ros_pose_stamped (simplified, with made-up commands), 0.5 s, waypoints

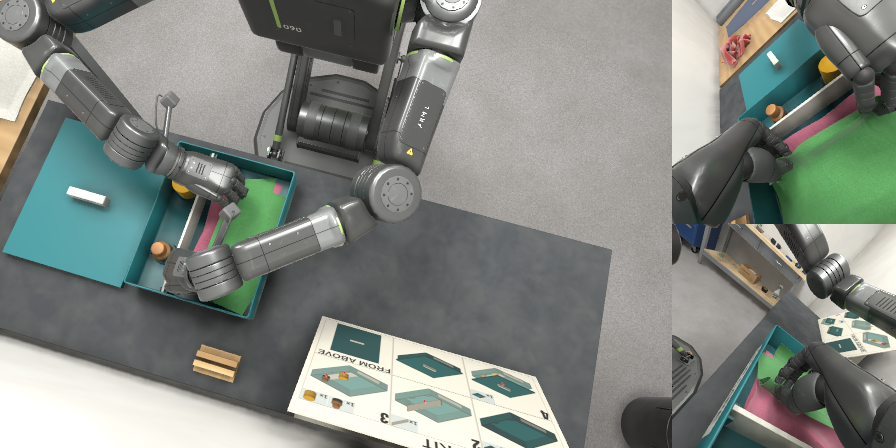R 393 -91 41, 0 21 -98, 1 98 21, 0, tips 15 41 123, 21 54 125, 4 53 125, -13 49 122, -27 50 109. L 568 -93 41, 0 14 -99, 0 99 14, 0, tips 14 -43 125, 21 -57 127, 4 -56 125, -13 -50 121, -27 -52 109. Base. Camera 649 187 982, -25 -6 -97, -26 96 0
right_pose: {position: {x: 0.3927, y: -0.0908, z: 0.0407}, orientation: {x: 0.003, y: 0.994, z: 0.106, w: 0.001}}
right_gripper: {position: 0.0000}
right_thumb: {thumb_x: 0.0155, thumb_y: 0.0410, thumb_z: 0.1227}
right_index: {index_x: 0.0211, index_y: 0.0542, index_z: 0.1254}
right_middle: {middle_x: 0.0041, middle_y: 0.0527, middle_z: 0.1246}
right_ring: {ring_x: -0.0129, ring_y: 0.0485, ring_z: 0.1220}
right_little: {little_x: -0.0274, little_y: 0.0498, little_z: 0.1094}
left_pose: {position: {x: 0.5681, y: -0.0928, z: 0.0406}, orientation: {x: 0.001, y: 0.997, z: 0.071, w: 0.000}}
left_gripper: {position: 0.0000}
left_thumb: {thumb_x: 0.0144, thumb_y: -0.0433, thumb_z: 0.1247}
left_index: {index_x: 0.0210, index_y: -0.0566, index_z: 0.1266}
left_middle: {middle_x: 0.0043, middle_y: -0.0561, middle_z: 0.1246}
left_ring: {ring_x: -0.0129, ring_y: -0.0496, ring_z: 0.1212}
left_little: {little_x: -0.0273, little_y: -0.0516, little_z: 0.1093}
base: {forward: 0.0000, left: 0.0000, turn_left: 0.000}

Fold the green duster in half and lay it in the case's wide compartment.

right_pose: {position: {x: 0.3934, y: -0.0971, z: 0.0428}, orientation: {x: 0.003, y: 0.998, z: 0.070, w: -0.001}}
right_gripper: {position: 0.0116}
right_thumb: {thumb_x: 0.0154, thumb_y: 0.0324, thumb_z: 0.1242}
right_index: {index_x: 0.0210, index_y: 0.0618, index_z: 0.1251}
right_middle: {middle_x: 0.0040, middle_y: 0.0625, middle_z: 0.1251}
right_ring: {ring_x: -0.0124, ring_y: 0.0615, ring_z: 0.1225}
right_little: {little_x: -0.0279, little_y: 0.0641, little_z: 0.1098}
left_pose: {position: {x: 0.5678, y: -0.0987, z: 0.0439}, orientation: {x: 0.001, y: 0.999, z: 0.047, w: 0.000}}
left_gripper: {position: 0.0109}
left_thumb: {thumb_x: 0.0154, thumb_y: -0.0327, thumb_z: 0.1242}
left_index: {index_x: 0.0210, index_y: -0.0621, index_z: 0.1250}
left_middle: {middle_x: 0.0043, middle_y: -0.0629, middle_z: 0.1251}
left_ring: {ring_x: -0.0124, ring_y: -0.0602, ring_z: 0.1208}
left_little: {little_x: -0.0274, little_y: -0.0630, little_z: 0.1093}
